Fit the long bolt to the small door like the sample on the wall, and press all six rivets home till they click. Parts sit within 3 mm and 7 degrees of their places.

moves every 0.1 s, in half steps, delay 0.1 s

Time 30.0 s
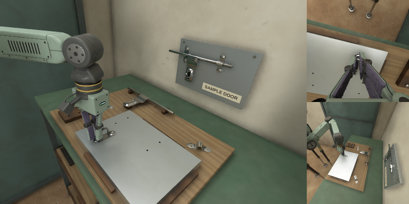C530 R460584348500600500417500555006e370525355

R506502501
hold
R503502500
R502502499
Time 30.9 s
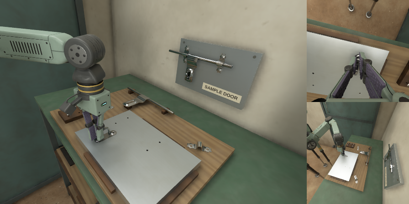C530 R461585348500600501417499556006e371525355

R500500500500500500500
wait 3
R502502499499500498510
R502502499497500500509
R502498499
R498492501499500498500
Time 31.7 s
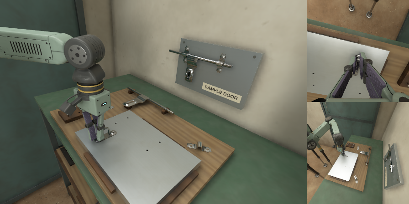C530 R461585348500600500417500556011e371525355

R487494506
R476500512
R481508508
R492514503
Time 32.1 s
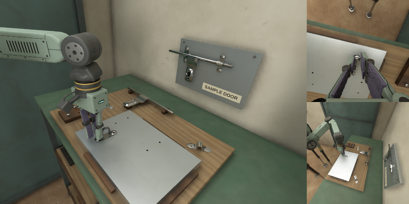C530 R459584349501600499417501556015e368526354

R498518501
R500518500
hold
hold
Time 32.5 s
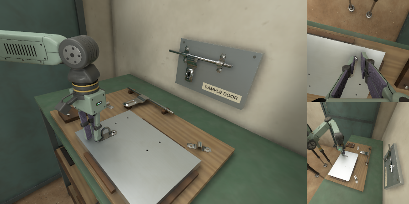C530 R458585350502600499417502556015e367527354

R498516501
hold
R498514501
R498504501
R498490501
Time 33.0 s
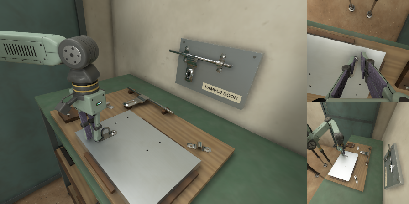C530 R458586350502600499417502556015e367528353

R498470501
R498452501
R495448511
R489454527501502502500
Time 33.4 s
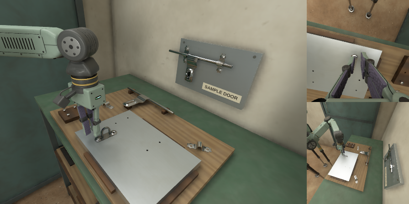C530 R458578350501600499417501556015e367524352

R476466556500506500500
R463480584500510500503
R456492601500512500500e479518490
R453500608501512502503e483516493
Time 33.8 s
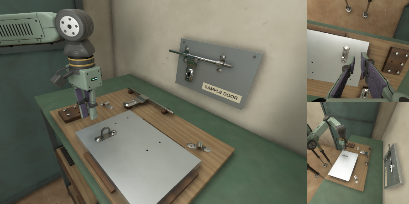C530 R453572361501600499420501560017e364525351

R451510612501512502500e486522498
R453522608501512502500
R463538587503510500500
R473552563503508500500
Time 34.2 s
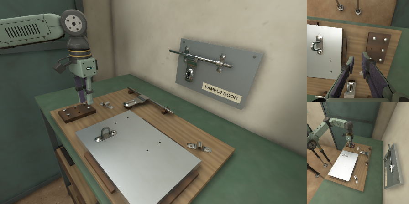C530 R442574385500600498425501567020e361530350

R485558535503506500500
R496556515
R501536504
R500516500500500500500
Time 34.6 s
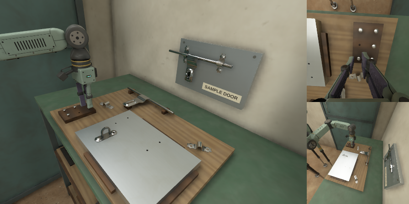C530 R438585394500600499428501570020e360537351

hold
R500500500
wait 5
R500500500500500500479
hold
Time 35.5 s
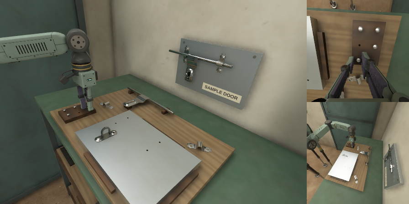C530 R438587394500600499428501570020e360538351

hold
hold
hold
hold
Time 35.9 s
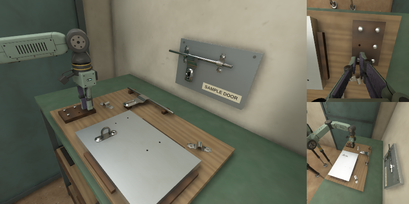C530 R438587394500600499428501570008e360538351

hold
hold
R500498500
R500490500
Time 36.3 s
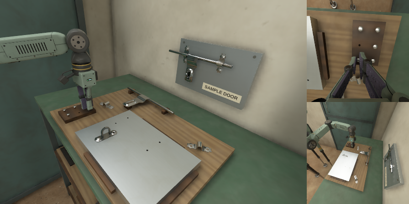C530 R438587394500600499428501570007e360538351

R502480499
R505466494500504500500
R514454485500506500500
R533450463500510500500
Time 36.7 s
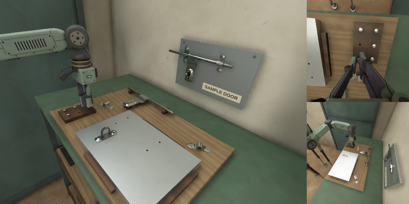C530 R439583394500600499429501571007e360536351

R551458440500516500500
R571470419500520500500
R579484411500522500500
R583494406500524500500
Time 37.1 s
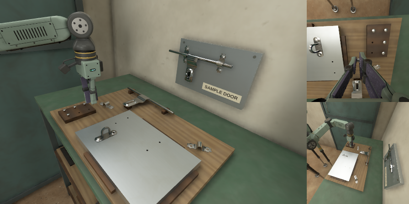C530 R449574382500600500437500578007e365531353

R578502409497522500500e554484526
R567510422497518500500
R554518438499512498500
R533528463499506498500
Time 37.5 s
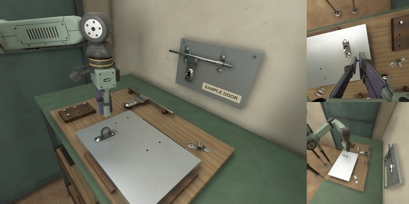C530 R466574362499600500451500587007e377527359

R513536484
R505528497
R500512500
R498502501
